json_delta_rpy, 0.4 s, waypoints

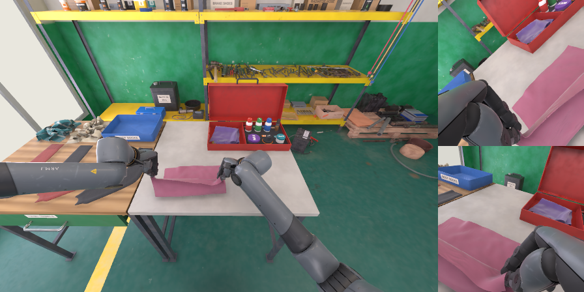R 559 -7 897, -13 44 -89, 99 14 -7, 0, tips 15 41 123, 24 50 125, 6 48 125, -14 42 56. L 543 260 949, -7 0 -100, -99 14 7, 0, tips 16 -38 122, 24 -48 124, 6 -43 123, -14 -43 57. Base. Head 0 42. Camera 134 0 1460, 74 0 -67, 0 -100 0

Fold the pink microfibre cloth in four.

{"right": {"position": {"x": 18.7, "y": -2.0, "z": -3.2}, "rotation": {"roll": -1.4, "pitch": 1.9, "yaw": -1.3}, "thumb": {"thumb_x": 7.2, "thumb_y": 34.3, "thumb_z": -18.7}, "index": {"index_x": -2.1, "index_y": -20.4, "index_z": -10.4}, "middle": {"middle_x": 0.0, "middle_y": -16.1, "middle_z": -10.4}, "ring": {"ring_x": 0.1, "ring_y": 0.0, "ring_z": -0.1}}, "left": {"position": {"x": 30.3, "y": 0.5, "z": -5.4}, "rotation": {"roll": 0.4, "pitch": 2.2, "yaw": 0.5}, "thumb": {"thumb_x": 4.7, "thumb_y": -28.6, "thumb_z": -14.0}, "index": {"index_x": -1.2, "index_y": 17.9, "index_z": -8.9}, "middle": {"middle_x": 0.0, "middle_y": 12.3, "middle_z": -8.2}, "ring": {"ring_x": 0.1, "ring_y": -0.1, "ring_z": 0.0}}, "head": {"pan": -0.1, "tilt": 0.0}}
